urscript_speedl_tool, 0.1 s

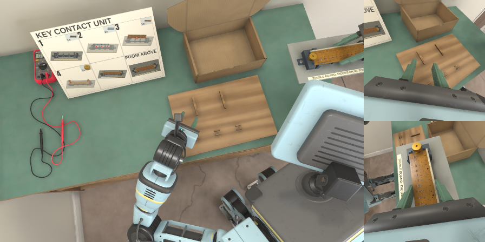R 546 794 438, -64 76 -11, -19 -2 98, 53. L 33 895 236, 31 64 70, 91 1 -42, 40. Base. Camera 1049, 1 97 24, 100 -1 0

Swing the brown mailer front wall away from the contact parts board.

speedl(in_tool([0.000, 0.000, 0.000, 0.00, 0.00, 0.00]), a=5) # right
rq_move(156) # right
speedl(in_tool([0.000, 0.000, 0.000, 0.00, 0.00, 0.00]), a=5) # left
rq_move(162) # left
set_base([-0.003, -0.023, -0.02])
